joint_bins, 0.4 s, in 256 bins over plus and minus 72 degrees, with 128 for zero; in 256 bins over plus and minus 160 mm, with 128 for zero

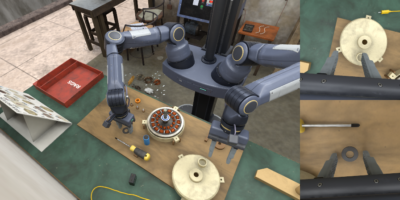R joints 23 72 55 71 104 -78 36, 589 -160 892, 0 0 -100, 8 -100 0, 54. L joints 44 46 68 92 104 -69 47, 569 274 1045, 34 5 -94, 14 -99 0, 49. Torso joints 576. Base. Camera 917 270 1673, -52 -41 -75, -56 83 -7

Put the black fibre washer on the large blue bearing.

128 129 127 128 127 129 128 32 128 128 128 128 128 128 128 113 128 128 128 128
